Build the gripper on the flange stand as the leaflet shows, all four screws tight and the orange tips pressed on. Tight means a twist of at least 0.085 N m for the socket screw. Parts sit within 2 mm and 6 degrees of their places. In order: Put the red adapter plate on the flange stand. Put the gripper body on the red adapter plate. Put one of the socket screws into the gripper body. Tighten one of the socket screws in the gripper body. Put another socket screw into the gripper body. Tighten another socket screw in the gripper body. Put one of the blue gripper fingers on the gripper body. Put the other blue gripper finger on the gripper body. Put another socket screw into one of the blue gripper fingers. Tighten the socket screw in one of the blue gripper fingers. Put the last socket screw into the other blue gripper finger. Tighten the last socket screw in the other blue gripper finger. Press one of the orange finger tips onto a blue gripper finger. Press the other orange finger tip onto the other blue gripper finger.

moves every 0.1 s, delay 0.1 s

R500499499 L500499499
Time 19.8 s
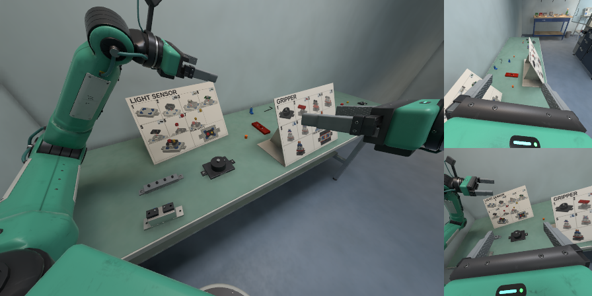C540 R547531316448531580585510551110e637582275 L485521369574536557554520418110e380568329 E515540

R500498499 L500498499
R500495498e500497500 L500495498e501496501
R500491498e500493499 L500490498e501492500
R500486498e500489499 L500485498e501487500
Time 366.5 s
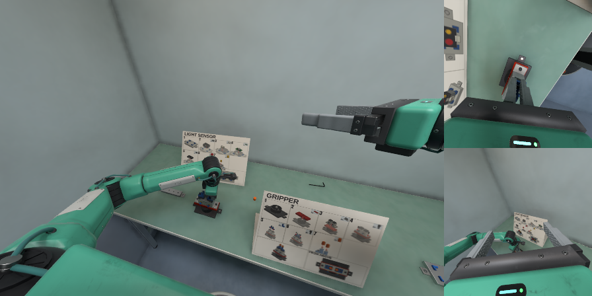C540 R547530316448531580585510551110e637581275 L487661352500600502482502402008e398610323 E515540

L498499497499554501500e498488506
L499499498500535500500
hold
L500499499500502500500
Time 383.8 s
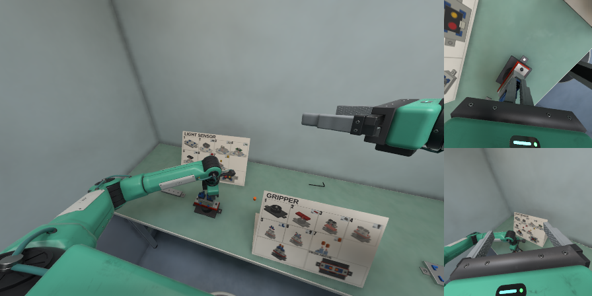C540 R547530316448531580585510551110e637581275 L486661353500600502502502400009e398611323 E515540

L498499496499558501500e497486508
L497499497500554500500
L498499498500534500500
L499499499500513500500
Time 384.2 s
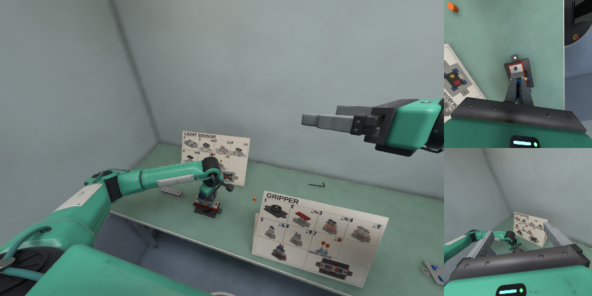C540 R547530316448531580585510551110e637581275 L486661352500600502428501430008e396605326 E515540

hold
hold
L501499500500477500515
L502499501500453500505
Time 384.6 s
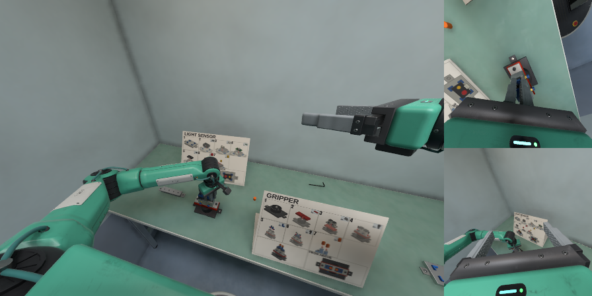C540 R547530316448531580585510551110e637581275 L486661351500600501421501439008e396604326 E515540

L502499502500443500500
L501499502501442500500
L500499502501442500500
L499499502501446499500
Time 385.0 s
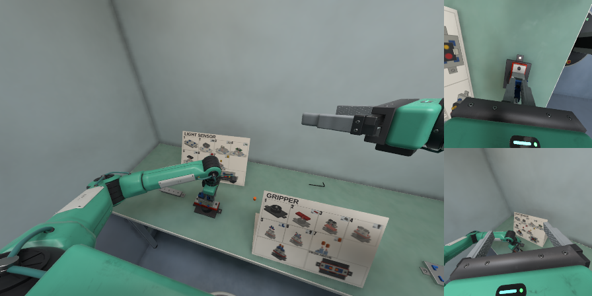C540 R547530316448531580585510551110e637581275 L487661353500600501483501401013e398610324 E515540

L499499501501466499500
L499500500500487500500
L500499499
hold
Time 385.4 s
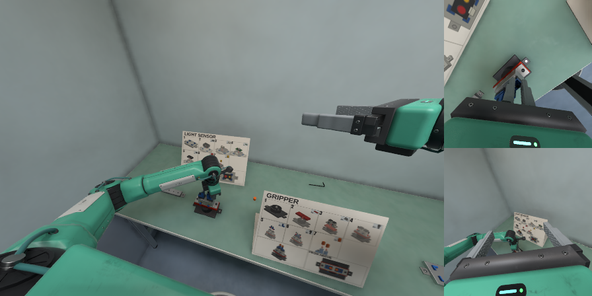C540 R547530316448531580585510551110e637581275 L486661354500600501534501406013e399614322 E515540

hold
hold
L500499498500523500486
L500500496500547500500e498489506
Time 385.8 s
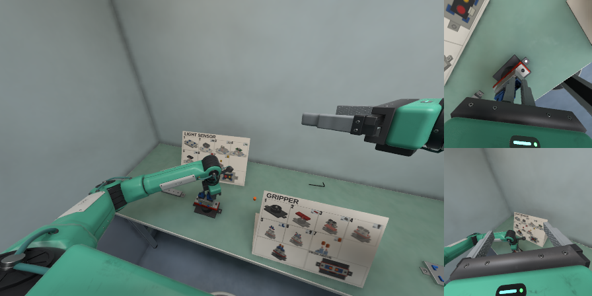C540 R547530316448531580585510551110e637581275 L486661353500600501531501405013e399613322 E515540

L499499496500557500500e497486508
L498499496500557500500e497486508
L498499496500558501500
L497499497500554501500
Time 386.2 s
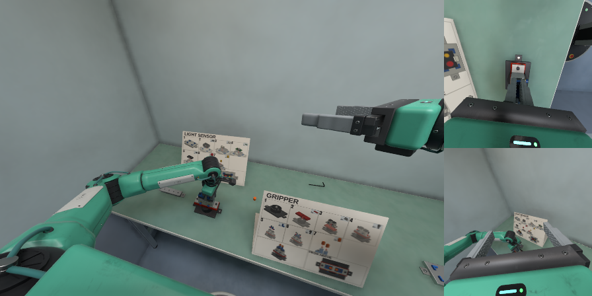C540 R547530316448531580585510551110e637582275 L486661352500600501452501412008e397608325 E515540

L498499498500534500500
L499499499500513500500
hold
hold
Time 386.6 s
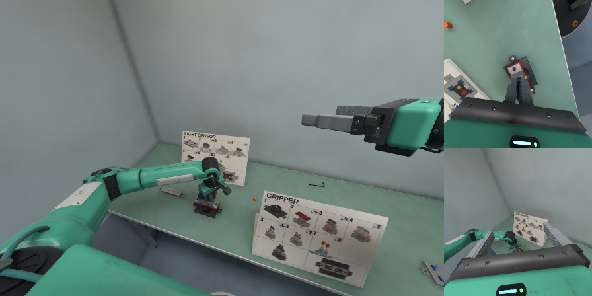C540 R547530316448531580585510551110e637581275 L486661351500600501421501439008e396604326 E515540

L500499500500477500514
L501499502500453500505
L502500502500442500500
L502499502501442500500
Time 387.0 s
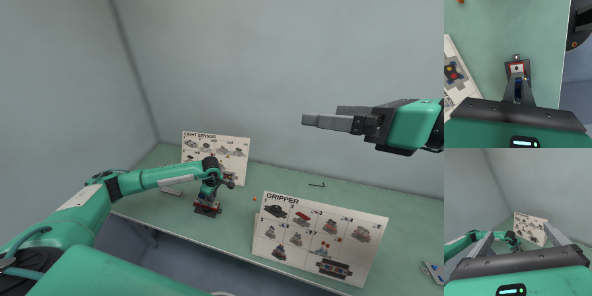C540 R547530316448531580585510551110e637581275 L486661352500600501453501412013e397606325 E515540

L501499501501443499500
L499499502501446499500
L499500501500465500500
hold
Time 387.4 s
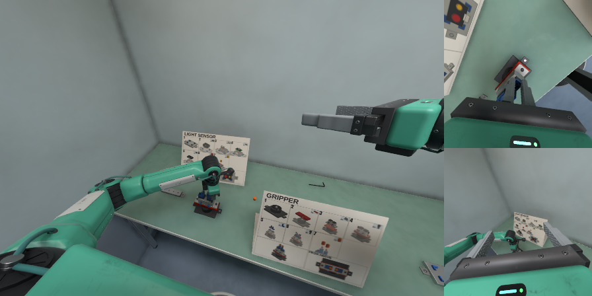C540 R547530316448531580585510551110e637581275 L486661353500600501530501405013e399613322 E515540

hold
L500499499501500500500
hold
hold
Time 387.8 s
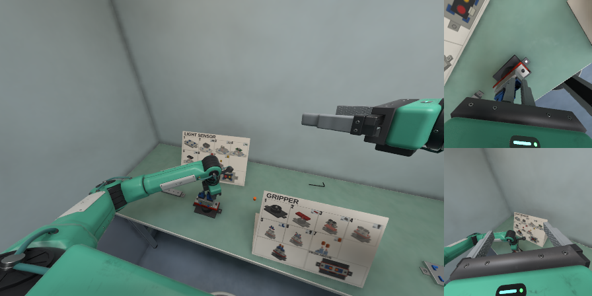C540 R547530316448531580585510551110e637581275 L486661354500600502534502406013e399613322 E515540

L499499497500524500486e500496502
L499499496500547500500
L499499496500557500500
L499499496500558501500
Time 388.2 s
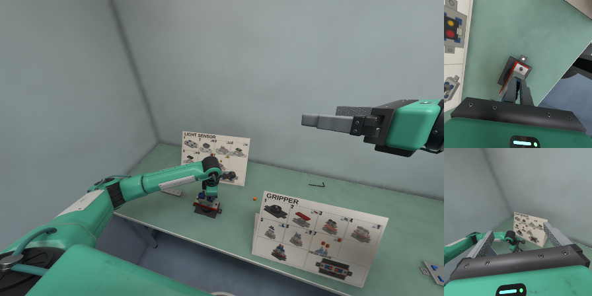C540 R547531316448531580585510551110e637582275 L486662353500600502492502400009e398612323 E515540

L498499496499558501500
L498499497499554501500
L498499498500534500500
L499499499500513500500
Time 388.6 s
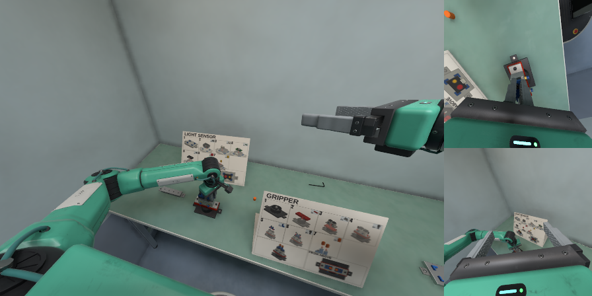C540 R547531316448531580585510551110e637582275 L486662352500600501424501435008e397605326 E515540

hold
hold
L501499500500477500514
L502499501501454500505
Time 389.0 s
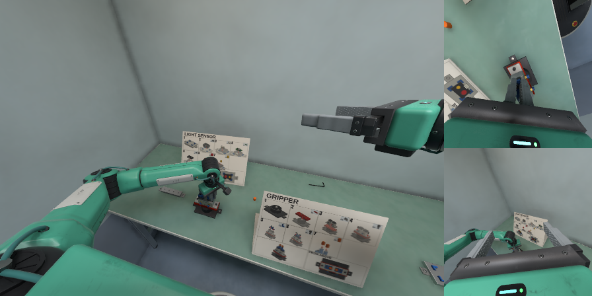C540 R547531316448531580585510551110e637582275 L486661352500600501423501437008e396604327 E515540

L502499502501443500500
L501499502501442499500e506519491
L500499502500442499500
L499500502500447500500
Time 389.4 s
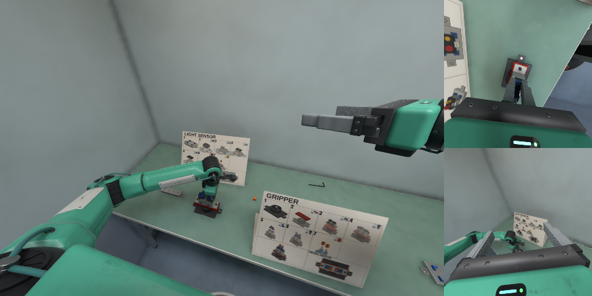C540 R547531316448531580585510551110e637582275 L486661353500600501493501400013e398610324 E515540

L499499501501466500500
L500499499501487500500
hold
L500500499500500500500
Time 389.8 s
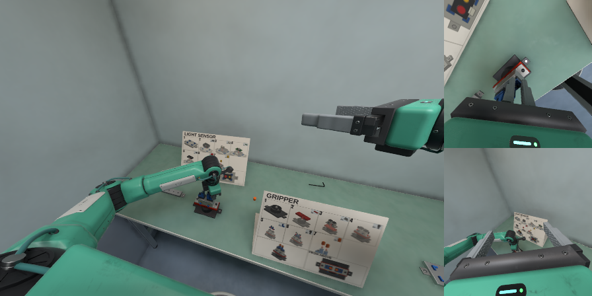C540 R547530316448531580585510551110e637582275 L486661353500600501534502406013e399614321 E515540

L499499499500504500486
L500499498500523500500
L500499497500544500500
L499499496500555500500
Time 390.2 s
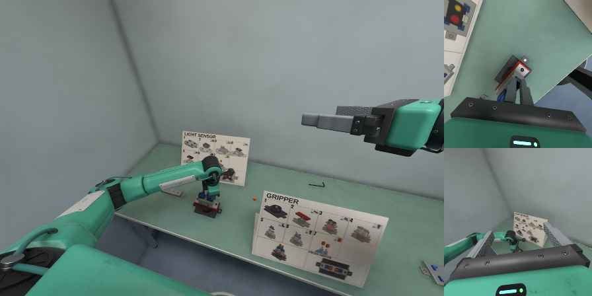C540 R547530316448531580585510551110e637582275 L486661353500600501512501401009e399613322 E515540

L499499496500558501500
L498499496500558501500
L497499497499554500500
L498499498499534500500
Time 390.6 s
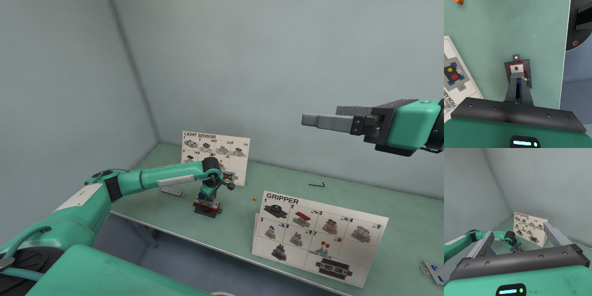C540 R547530316448531580585510551110e637582275 L486661352500600502435501424009e397606326 E515540

L499499499500513501500
hold
hold
L500499500500477499514
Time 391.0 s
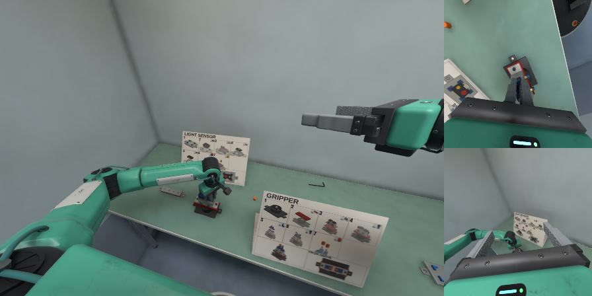C540 R547530316448531580585510551110e637582275 L486661351499600501421500439009e396603327 E515540

L501499501501453499505e505516493
L502499502501443500500
L502499502500443500500
L500499503500442499500
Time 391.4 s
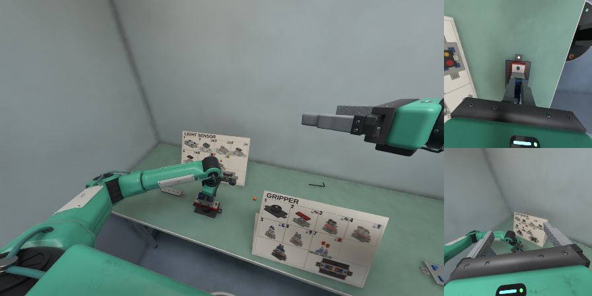C540 R547530316448531580585510551110e637581275 L487661352500600501472501404014e398608325 E515540

L499500502501446500500
L500499500501466500500
L500499499
L500499499500498500500
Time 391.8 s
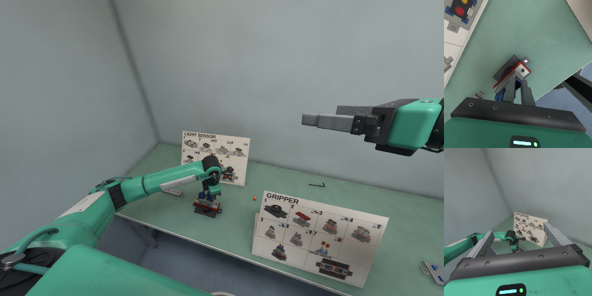C540 R547530316448531580585510551110e637581275 L486661353500600501533501406014e399613322 E515540

hold
L500499499500504500486
L499499498500523500500
L499499497500544500500
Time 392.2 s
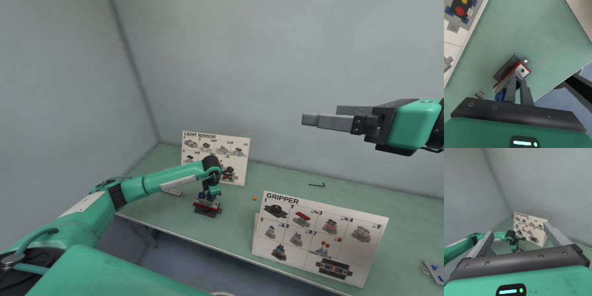C540 R547530316448531580585510551110e637581275 L486661353500600501528501404009e399613322 E515540

L499499496500555500500
L498499496500558501500
L498499496500558501500
L497499497500554500500
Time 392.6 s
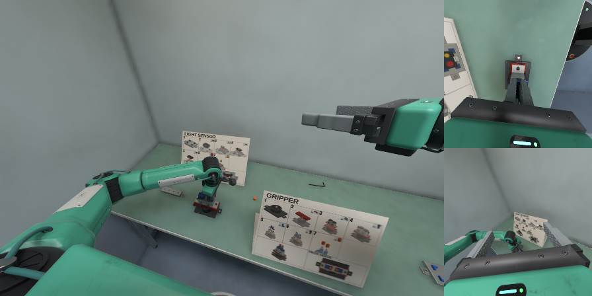C540 R547530316448531580585510551110e637581275 L486661352500600502452501412009e397607325 E515540

L498499498500535500500
hold
L499499500500502501500
hold
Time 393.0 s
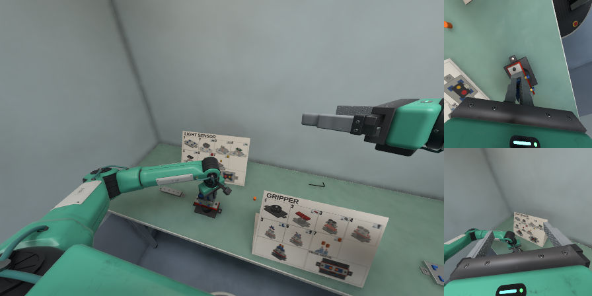C540 R547530316448531580585510551110e637581275 L486661351500600502421501439009e396603327 E515540

L499499500500500500500
hold
L499499500500496500515e502505498
L500499501500477500505
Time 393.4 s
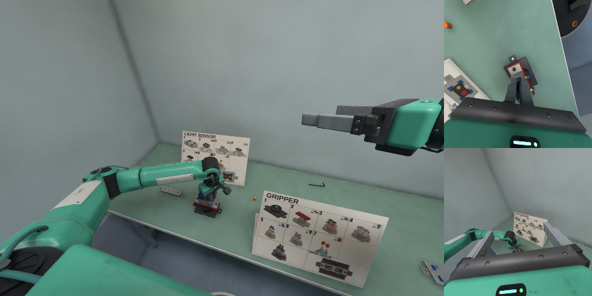C540 R547530316448531580585510551110e637581275 L486661351500600501421501439009e396603327 E515540

L501500501501455500500
L502500501501444500500
L502499501501443500500
L501499502501443499500
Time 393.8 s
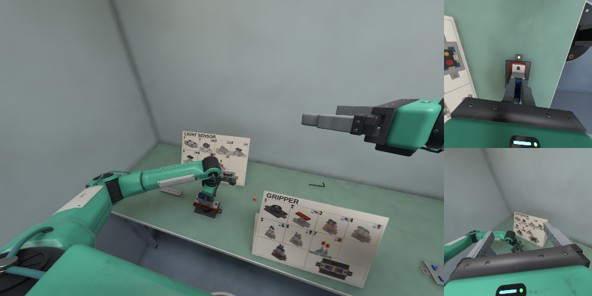C540 R547530316448531580585510551110e637581275 L486661352500600501473501404014e398608325 E515540

L499499502500446499500
L499500501500465500500
hold
hold
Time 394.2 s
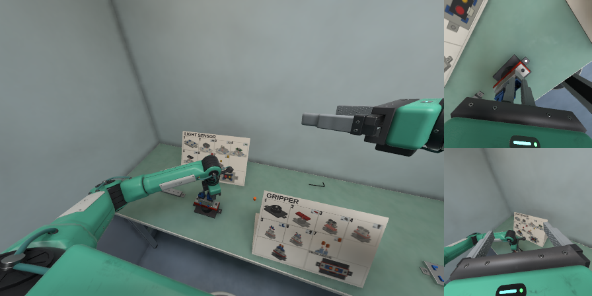C540 R547530316448531580585510551110e637581275 L486661353500600501534501406014e399613322 E515540

L500499499
L500499499500504500486
L500499498500523500500
L499499496500544500500
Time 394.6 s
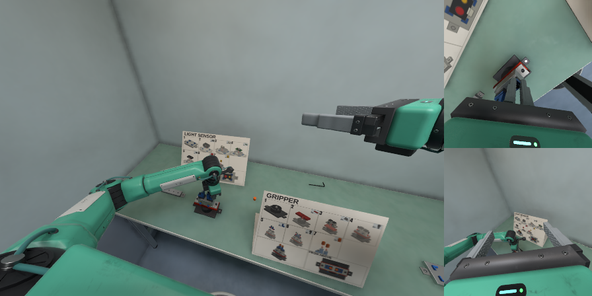C540 R547530316448531580585510551110e637581275 L486661353499600501529501404009e399613322 E515540

L499499496500556500500
L498499496500558500500
L497499496500558500500e497486507
L497499497500554501500e498489506
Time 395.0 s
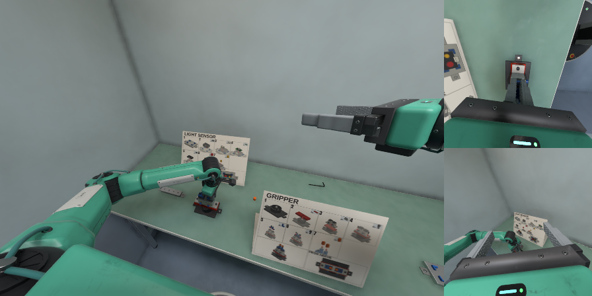C540 R547530316448531580585510551110e637581275 L486661352500600502452502412009e397607325 E515540

L498499498500534501500
L499499499500513500500
hold
hold
